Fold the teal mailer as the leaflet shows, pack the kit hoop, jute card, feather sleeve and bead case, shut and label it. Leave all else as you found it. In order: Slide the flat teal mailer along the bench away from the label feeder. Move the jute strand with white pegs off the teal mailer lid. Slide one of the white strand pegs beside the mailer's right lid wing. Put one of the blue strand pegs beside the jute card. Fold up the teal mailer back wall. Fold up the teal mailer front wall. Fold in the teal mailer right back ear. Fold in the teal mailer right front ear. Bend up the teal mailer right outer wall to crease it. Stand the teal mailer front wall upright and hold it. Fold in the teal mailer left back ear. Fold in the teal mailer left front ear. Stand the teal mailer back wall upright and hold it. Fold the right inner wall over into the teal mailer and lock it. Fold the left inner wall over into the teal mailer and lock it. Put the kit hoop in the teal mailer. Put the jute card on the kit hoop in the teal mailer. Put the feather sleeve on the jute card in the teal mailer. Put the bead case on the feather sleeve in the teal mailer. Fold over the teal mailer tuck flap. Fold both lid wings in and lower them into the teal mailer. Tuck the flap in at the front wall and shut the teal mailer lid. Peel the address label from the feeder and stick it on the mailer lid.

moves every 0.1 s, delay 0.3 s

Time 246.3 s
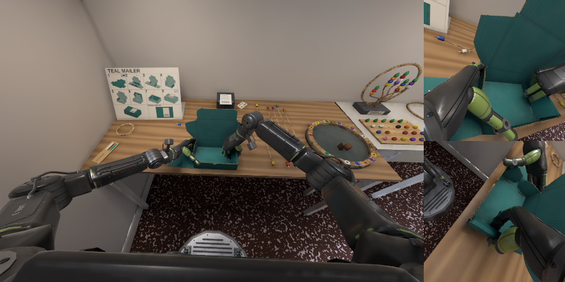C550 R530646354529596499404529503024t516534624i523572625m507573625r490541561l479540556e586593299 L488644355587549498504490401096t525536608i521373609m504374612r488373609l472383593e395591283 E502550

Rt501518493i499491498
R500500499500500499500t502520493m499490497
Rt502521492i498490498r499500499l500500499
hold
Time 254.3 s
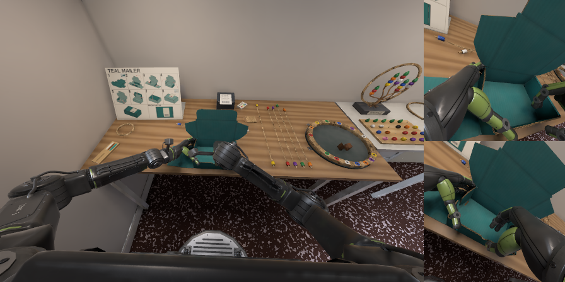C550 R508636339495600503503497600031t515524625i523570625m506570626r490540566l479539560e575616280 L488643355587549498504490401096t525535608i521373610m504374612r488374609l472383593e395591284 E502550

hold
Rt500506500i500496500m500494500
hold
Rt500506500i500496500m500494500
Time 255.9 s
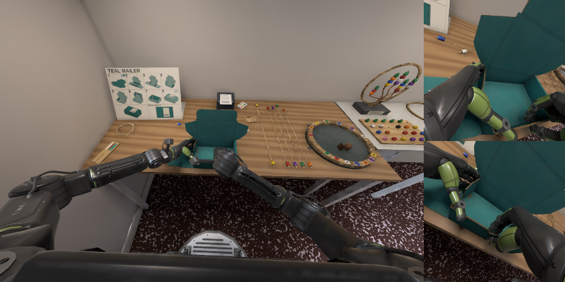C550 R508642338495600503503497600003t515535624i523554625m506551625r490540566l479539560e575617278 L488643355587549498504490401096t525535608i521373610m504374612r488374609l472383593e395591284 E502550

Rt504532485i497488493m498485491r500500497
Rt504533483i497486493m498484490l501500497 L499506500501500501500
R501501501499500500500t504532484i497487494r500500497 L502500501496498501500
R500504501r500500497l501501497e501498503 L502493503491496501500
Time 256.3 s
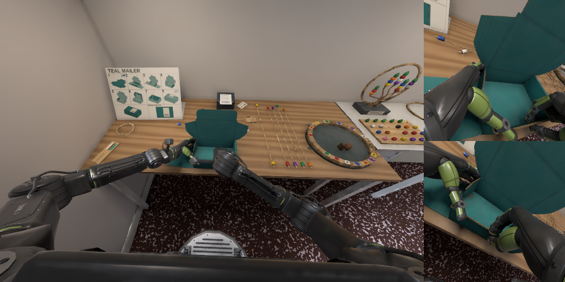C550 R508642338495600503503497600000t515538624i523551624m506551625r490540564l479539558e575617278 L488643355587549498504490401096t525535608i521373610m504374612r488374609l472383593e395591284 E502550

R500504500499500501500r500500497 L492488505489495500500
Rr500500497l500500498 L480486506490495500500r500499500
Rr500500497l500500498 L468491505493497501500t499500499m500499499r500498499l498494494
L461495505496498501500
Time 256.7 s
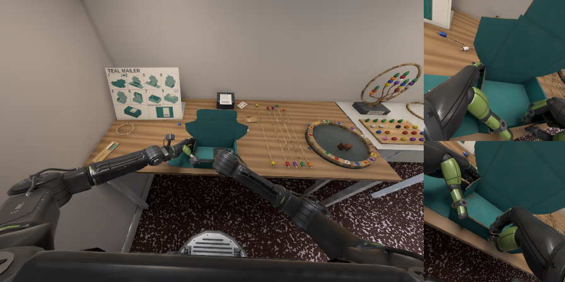C550 R507642339495600503503497600000t515539624i522551624m507550625r490540561l479539555e575616279 L488642356587549496507479402096t516533610i521374610m504374612r488374609l472383593e395590285 E502550

Rr500501498l500501498 L455496504500498501500
L451496499505499502500
L447496493509500504500
Rr499501499l500501499 L446496489512501506500
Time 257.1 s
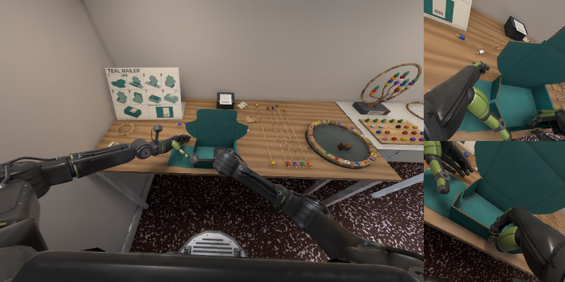C550 R507642339494600502503498600000t515539624i522551624m507550625r491540558l479540553e576616279 L471638359587550496512471405096t515533609i521374610m504373611r488373608l470378587e387576285 E502550

L448496488515501506500
L449496489516501506500
Rr500501499l500501499 L455497490513501506500
L475497494508501503500
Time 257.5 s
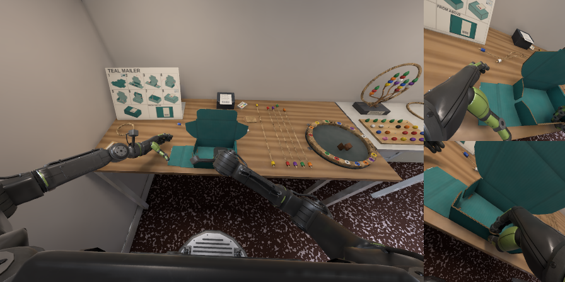C550 R508642339494600502503498600000t515539624i522551624m507550625r490541557l479541552e576616279 L450637356583555503514485402096t515533609i521374610m504373611r488373608l470377587e381577272 E502550

L493498499
hold
hold
hold
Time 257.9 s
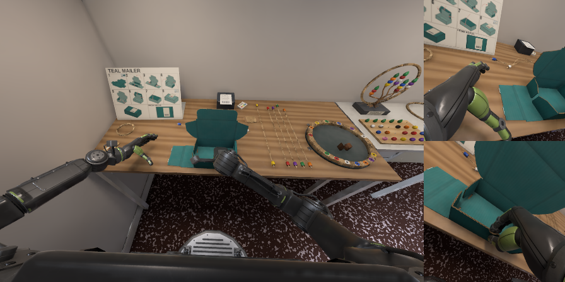C550 R508642339494600503503498600000t515539624i522551624m507550625r490542556l478542551e576616279 L435637353580559511513501401096t515533609i521374610m504373611r488373608l470377587e377581257 E502550

hold
hold
L502499500
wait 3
Ri498488495m497484490r500501500 Lt500499502i500501502m500501501
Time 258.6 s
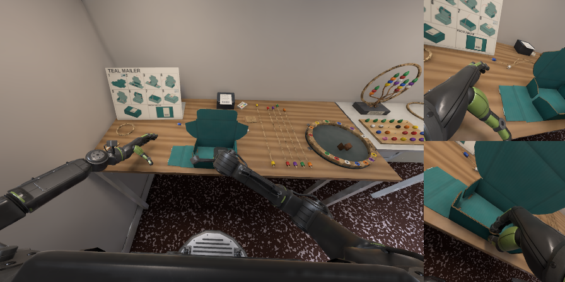C550 R508642339494600502503498600000t515539624i522551624m507550625r490542556l478542551e576616279 L435637353580559511513501401096t515533609i521374610m504373611r488373608l470377587e378582258 E502550

Lt501495506i501506506m501504504r499511506l500503503
Lt501489510i502512510m502511509r499551506l502526517
Lt499483511i502520512m502513510r501581479l506566512
Lt502485508i502512507m502515509r503571454l509578480
Lt500490504i501509504m501512506r503536454l507555458
Ll503519464
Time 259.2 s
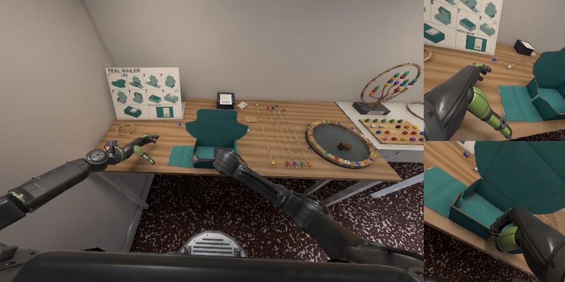C550 R508642339494600502503498600000t515539624i522551624m507550625r490543556l478542551e576616279 L435637353580559511513501401096t515523619i523385620m505382619r487424613l472407604e378582258 E502550

Li500502501l501501482
Lr500500498
Ll500499497
Ll500500499
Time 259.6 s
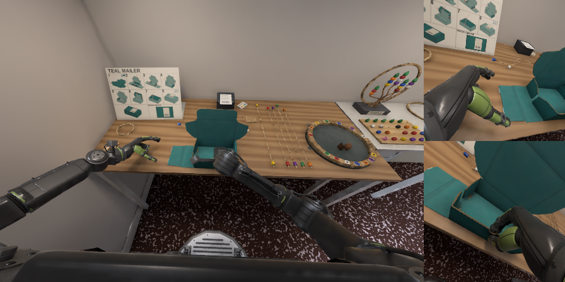C550 R508642339494600503503498600000t515539624i522551624m507550625r490543556l478542551e576616279 L435637353580559511513501401096t515512623i524394624m506394625r490460567l479461563e378582258 E502550

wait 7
Ri498489494m497483489
hold
hold
hold
Ri498490496
hold
hold
hold
hold
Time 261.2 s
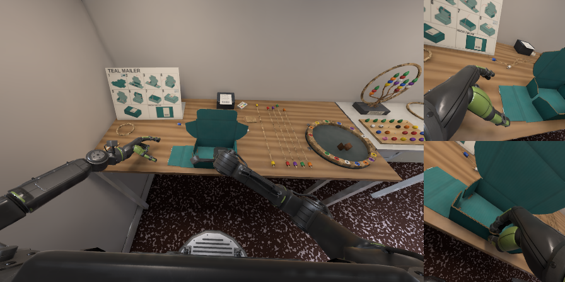C550 R508642339494600502503498600000t515539624i524551624m507550624r490543556l478542551e576616279 L435637353580559511513501401096t515512623i524394624m506394625r490460566l479461560e377582258 E502550

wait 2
R504498498499500505500 L502505500t500486501i500512501m500509500
R508493498500500511500 L503511500t500482501i500516501m500513500
R510488499501500514500 L504513500t500483501i500514500m500513500
R509486498501500514500 L504512499t500486500i500512500m500512500
R505490498 L504513499t500486500i500513500m500512500
R502496498500500503500 L503514500i500512500m500512500
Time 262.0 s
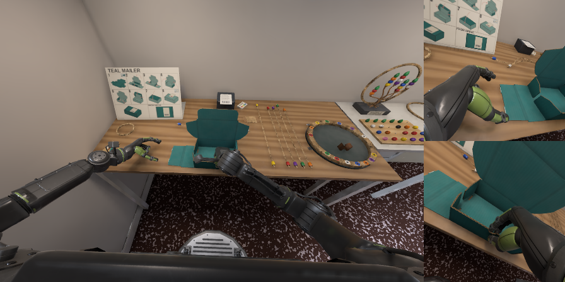C550 R509641339487599502503498600000t515539624i524551625m507550624r490543556l478542551e580617277 L436639353580559511513501401083t515501624i524405625m506401625r490460566l479461560e379584257 E502550

L503514500t500497500i500505500m500511500
L503512500t500498500i500503500m500505500
L503507500t500502500i500500501m500499500
Lt500492500i500505500m500502500r500500499l500500499
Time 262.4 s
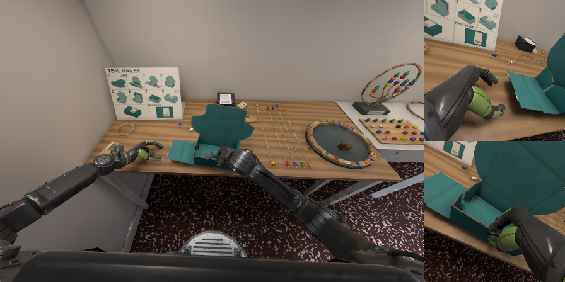C550 R510638338474597503503498600000t516539624i524551625m507550624r490543556l478542551e584617274 L437645353580559511513501401051t515485624i524421625m506417625r490460566l479461560e381589258 E502550

Lt500499500i500501500l500500499
Lt500490499i500505499m500506499r500500499
Lt500502500i500499500m500501500r500500501l500500501
Lr500500501l500500501
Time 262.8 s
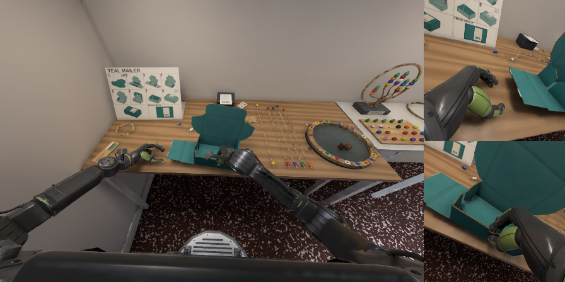C550 R510638338474597502503498600000t516539624i524551625m507550624r490543556l478542551e584617273 L438649354580559511513501401043t515481624i524424626m506422625r490460566l479461559e383592258 E502550

L507498498
Ri496488494m498484490 L520499498
L529499498
L532499497
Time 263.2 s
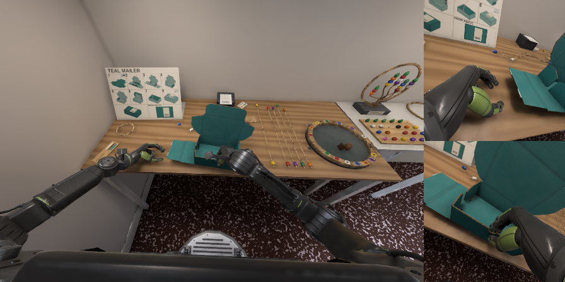C550 R511638338474597502503498600000t516539624i524551625m507550624r490543556l478542551e584617273 L438649354580559511513501401042t515481624i524425625m506424625r490460566l478461560e383592258 E502550

R499503499500501497500 L528498498504502501500
R495509499500501492500 L521496498510506503500
R492514500499500488500 L513494498514509504500e511520491
R491516500499500486500 L507493498515509504500e513523487
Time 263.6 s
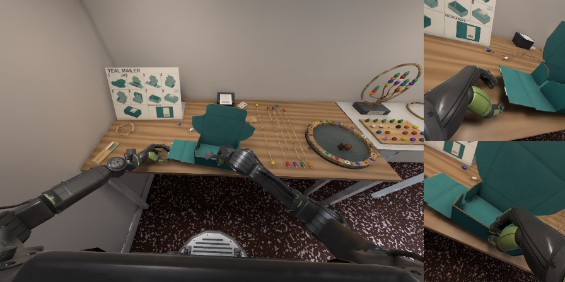C550 R511638338474597502503498600000t516539624i523552625m506550624r490543556l478542551e584617273 L448649353580559511513501401043t515482624i524424625m506424625r490460566l478461560e384591261 E502550

R494513499499500489500 L505492499516509504500e516525486
R498509498 L505493498516509504500e517524488
Ri497487494m499485492 L505493499517509504500e517521491
L505494500517509504500
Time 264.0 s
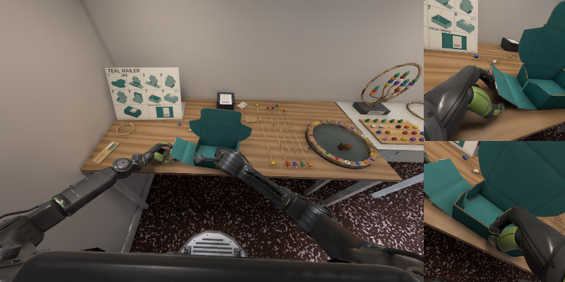C550 R508643339492600503504498600000t515539624i523551624m506550624r490543556l478542551e576617279 L454647353578561513500521402043t515482624i523424625m506424625r490460566l478461560e390601257 E502550

L505494500516509504500i501500500
L505494499516509504500
L505494500516510504500
L507495500516510505500
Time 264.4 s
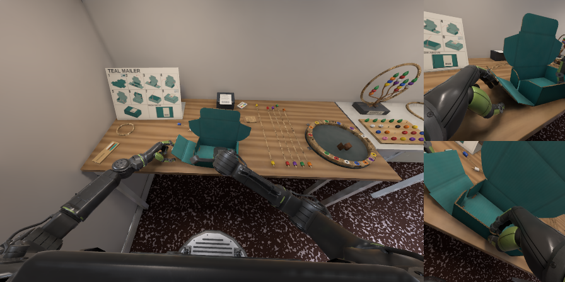C550 R507643339494600503504498600000t515539624i523551624m505550624r490543556l478542551e575617279 L455645353577562517487541410043t515482624i523424625m506424625r490460566l478461560e395608255 E502550

L508495501516509505500
L508496501516509504500
L508496501516509504500
L508496501516509504500
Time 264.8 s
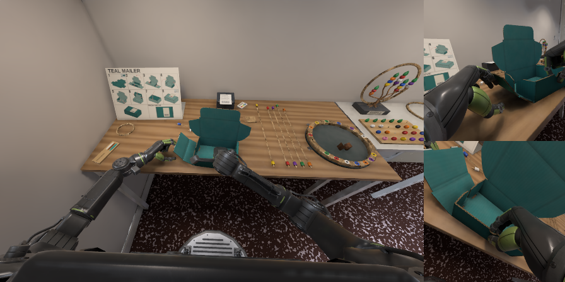C550 R508643339494600503504498600000t515539624i523551624m505550624r490543556l478542551e575617279 L457643353575562521472559424043t515482624i524424625m506424625r490460566l478461560e401613256 E502550

L508496500516509504500
L509496500516509504500e507500512
L509496501516509505500
L509496501515509505500
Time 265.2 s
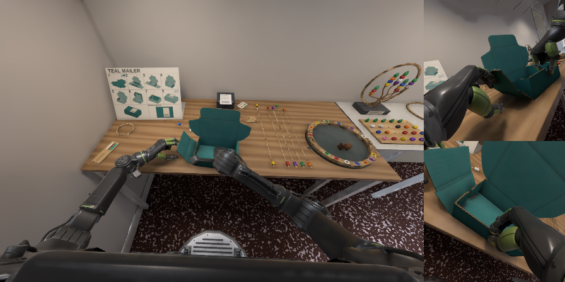C550 R508643339494600503504498600000t515539624i523551624m505550624r490543556l478542551e575617279 L461641354575561527458574448043t515482624i524424625m506424625r490460566l478461560e408616260 E502550

L512495500512511504500
L519493500508512504500i500499500
L523492499503512505500
L525492499500512505500
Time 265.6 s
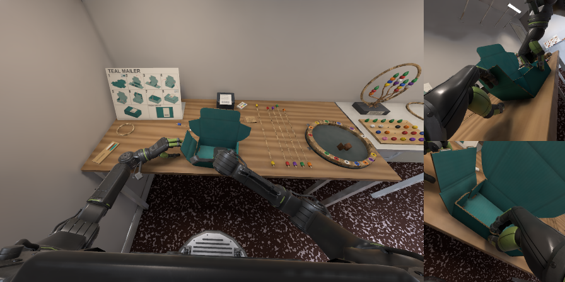C550 R508643339494600502504498600000t515539624i523551624m505550624r490543556l478542551e575617279 L464640354575559530449580469043t515482624i524424625m506424625r490460566l478461560e409616264 E502550

L525493499499513506500
L524495499498515508500
L521497498498514510500i501496500
L519499498499512513500i501494501
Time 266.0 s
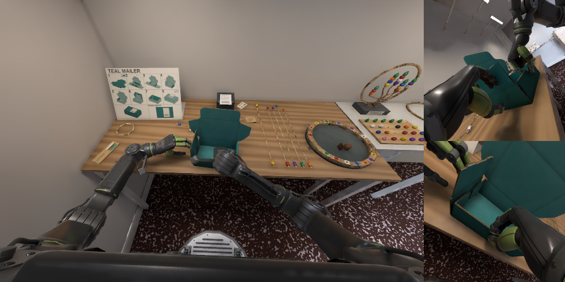C550 R508643339494600502504498600000t515539624i523551624m505550624r490543556l478542551e575617279 L474637353575563519439578486043t515482624i524425625m506424625r490460566l478461560e413613275 E502550

L514502498499509516500i501494501
L509502499500506518500i501495501e494485515
L506503499500505519500i501497501
L506503499500504519500
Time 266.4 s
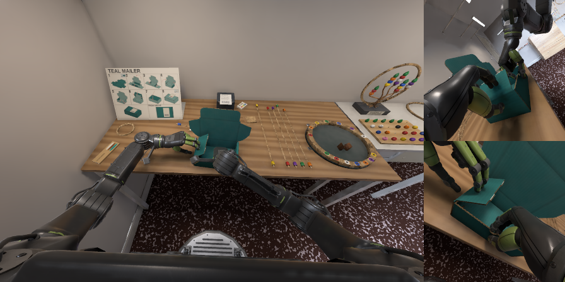C550 R508643339494600502504498600000t515539624i523551624m505550624r490543556l478542551e575617279 L482636353566575503425567498043t515482624i524424625m506424625r490460566l478461560e414608284 E502550

L506505499500503519500i500502500
L505506499501501519500i499503499
L505507499501500519500i499503499
L505507500501500518500
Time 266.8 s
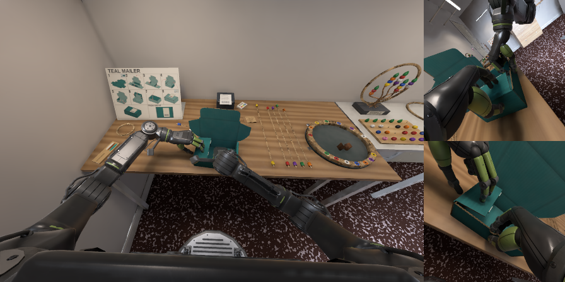C550 R507643339494600502504498600000t515539624i523551624m505550624r490543556l478542551e575617279 L484638352544590499410544504045t515482624i525420626m506424625r490460566l478461560e413602290 E502550

L505507500501500518500m500499501
L504508500501500519500
L503507499501500515500
hold
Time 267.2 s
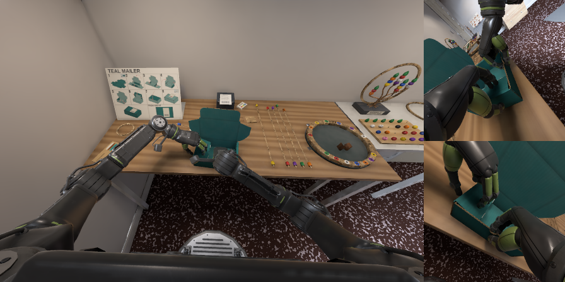C550 R507643339494600502504498600000t515539624i523551624m505550624r490543556l478542551e575617279 L485641352518598500402518505044t515482624i524424625m506424625r490460566l478461560e414598295 E502550

L499501500500500502500
R499509498499500499500
Lm501502500
L500500500
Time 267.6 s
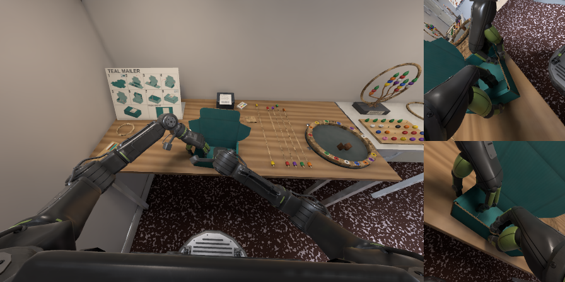C550 R507643339494600502504498600000t515539624i523551624m505550624r490543556l478542551e575617279 L485643352501600501400501506044t515482624i524424625m506423625r490460566l478461560e415596298 E502550

L501501502500501504500t500496500i500504500m500501500
L502503504501504510500
L502504506501505514500i500504500
L502505507502505515500t500497500i500499500
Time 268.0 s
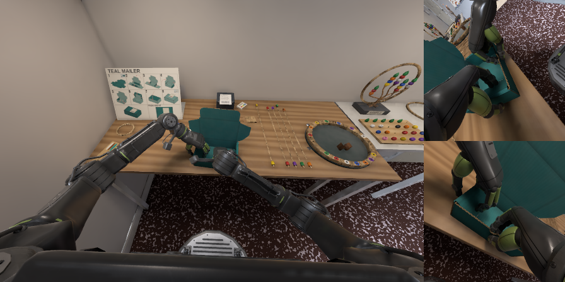C550 R507643339495600503504498600000t515539624i523551624m505549624r490543556l478542551e575617279 L485643352500600501400500506044t515482624i524424625m507422626r490460566l478461560e416595299 E502550

L501507506502504514500t500497500
L499510503501502512500
L496508501501500508500i500502500m500503499l501500499
L492504501t500495499i500504500m500504499r500500498l501500498
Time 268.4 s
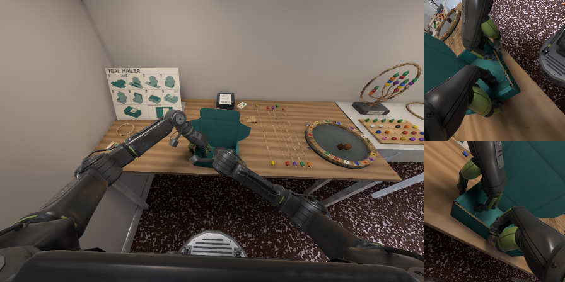C550 R507643339494600503504498600000t515539624i523551624m505549624r490543556l478542551e574617279 L485645354481598503403481513039t516478624i524425625m506423626r490460566l478461560e423592305 E502550

L492500501i499505500m500505499r500500497l501500497
L495500500r500500497
Lt499506501i500503500m500503500r500500501l500500501
Lm500504500
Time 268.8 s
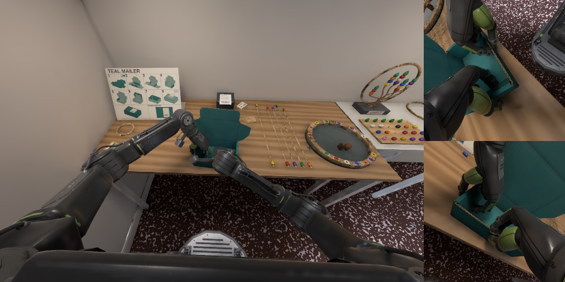C550 R507643339494600503504498600000t515539624i523551624m505550625r490543556l478542551e574617279 L483648355472596504405471513034t516474624i524425625m506424625r490460565l479461559e424591305 E502550

Li500503500
Lm500504500r500500501l500500501
Li500504500m500505500
Li500504499
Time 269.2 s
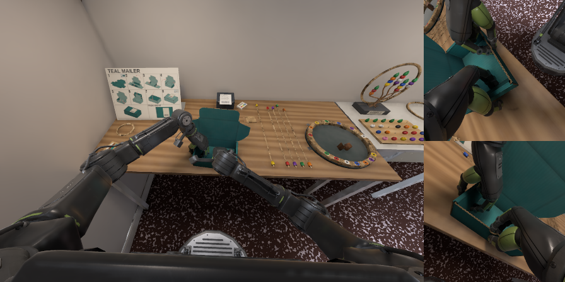C550 R507643339494600503504498600000t515539624i523551624m505550625r490543556l478542551e574617279 L483648355472596504405472513037t515478624i524426626m506425625r490460565l479461559e424591305 E502550

hold
Lt500495500i499502499m500502499
Li500501500m500501499
Lt500495500i499500500m500500499
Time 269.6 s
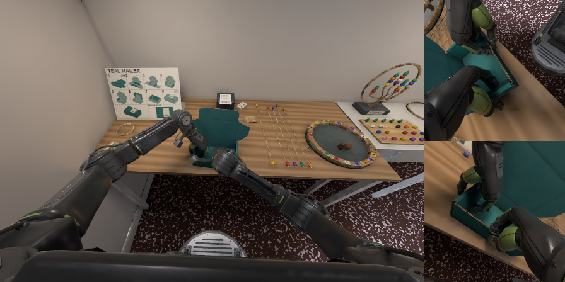C550 R507643339494600503503498600000t515539624i523551624m505550625r490543556l478542551e574617279 L483648355472596504405472513037t515479624i524427626m507427626r490460566l479461559e424591305 E502550

L499500500t500495500
Lt500496500
Lt500496500i501500500m499500500
Lt500496500i501500500
